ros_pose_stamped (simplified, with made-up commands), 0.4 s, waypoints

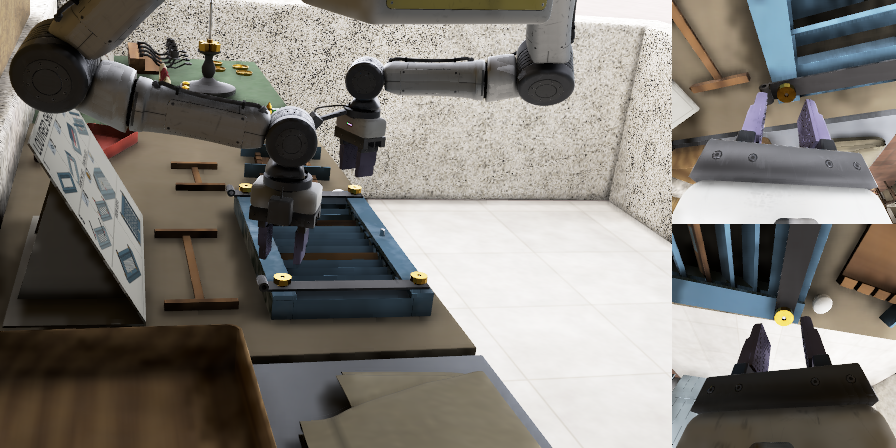R 400 -198 901, 0 0 -100, 100 6 0, 40. L 88 141 900, 0 0 -100, -67 -75 0, 40. Base. Camera -954 761 1412, 77 -53 -36, -53 -84 9
right_pose: {position: {x: 0.4004, y: -0.1978, z: 0.9005}, orientation: {x: -0.687, y: -0.727, z: -0.001, w: 0.001}}
right_gripper: {position: 0.0398}
left_pose: {position: {x: 0.0876, y: 0.1406, z: 0.9003}, orientation: {x: 0.934, y: -0.356, z: 0.003, w: 0.001}}
left_gripper: {position: 0.0400}
base: {forward: 0.0000, left: 0.0000, turn_left: 0.000}

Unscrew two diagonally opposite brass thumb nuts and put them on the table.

right_pose: {position: {x: 0.4002, y: -0.1990, z: 0.8637}, orientation: {x: -0.687, y: -0.727, z: 0.000, w: 0.001}}
left_pose: {position: {x: 0.0840, y: 0.1417, z: 0.8677}, orientation: {x: 0.934, y: -0.356, z: 0.003, w: 0.001}}
